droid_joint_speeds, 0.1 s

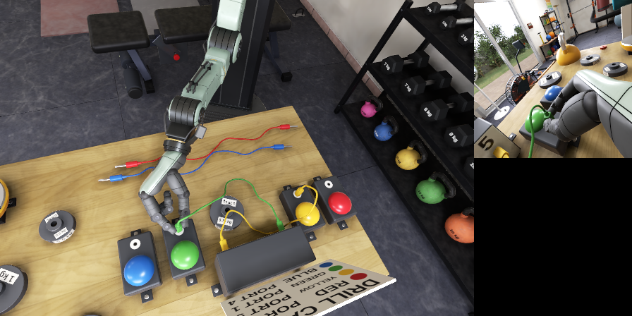R joints 8 25 79 4 -39 64, 861 -54 74, 68 50 -53, 60 -80 1, 0, tips 19 42 148, 22 68 150, 8 53 85, -13 48 75. Torso joints 568. Base. Camera 1031 34 679, -52 4 -85, -12 99 12

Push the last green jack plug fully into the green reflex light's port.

[0.00, -0.01, -0.11, 0.01, 0.11, -0.01, 1.00, 0.000, 0.000, 0.000, 0.000, 0.000, 0.000, 0.000, 0.000, 0.000, 0.000, -0.004, -0.016, 0.000, 0.000, 0.000, 0.00]
